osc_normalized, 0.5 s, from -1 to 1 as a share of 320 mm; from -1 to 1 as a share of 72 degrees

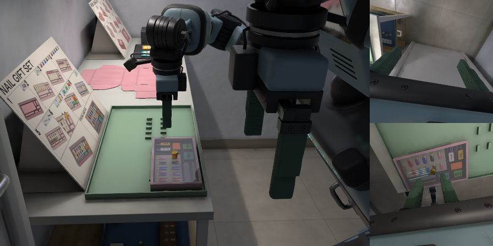R 494 -187 146, 0 0 -100, 1 -100 0, 34. L 387 261 332, 0 0 -100, 0 100 0, 110. Base. Camera 494 582 536, -5 -88 -46, -100 5 2

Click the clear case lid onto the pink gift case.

[0.003, -0.001, 0.018, 0.000, 0.000, 0.000, 0.39, 0.000, 0.000, 0.000, 0.000, 0.000, 0.000, -1.00, 0.000, 0.000, 0.000]
